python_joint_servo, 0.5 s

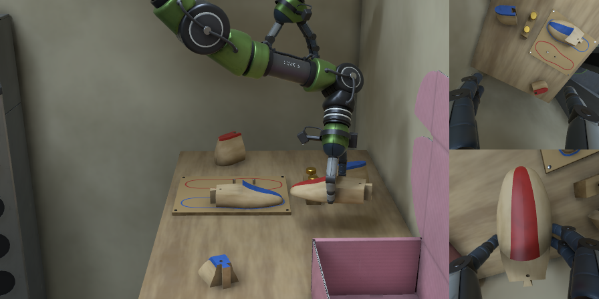R joints 7 36 37 -33 -94 -54, 601 -349 109, 1 0 -100, 63 78 1, 76, tips 0 -46 145, 12 49 146, -12 45 147. L joints -18 73 2 12 -114 19, 671 6 339, -1 0 -100, -100 0 1, 126, tips 0 75 145, 12 -74 147, -12 -74 147. Torso joints 816. Base. Camera -99 -1459 669, 35 87 -34, 93 -37 -2
right.servo_j([0.130, 0.622, 0.639, -0.579, -1.646, -0.949])
right.gripper.move(0.076)
right.move_thumb(0.000, -0.046, 0.145)
right.move_index(0.012, 0.049, 0.146)
right.move_middle(-0.012, 0.045, 0.147)
left.servo_j([-0.315, 1.280, 0.039, 0.218, -1.987, 0.334])
left.gripper.move(0.126)
left.move_thumb(0.000, 0.075, 0.145)
left.move_index(0.012, -0.074, 0.147)
left.move_middle(-0.012, -0.074, 0.147)
torso.move(0.816)
base.move(0.000, 0.000, 0.000)

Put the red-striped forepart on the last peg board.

right.servo_j([0.202, 0.740, 0.443, -0.036, -1.837, -0.058])
right.gripper.move(0.061)
right.move_thumb(0.000, -0.018, 0.140)
right.move_index(0.012, 0.024, 0.144)
right.move_middle(-0.012, 0.021, 0.144)
left.servo_j([-0.315, 1.287, 0.025, 0.217, -1.980, 0.333])
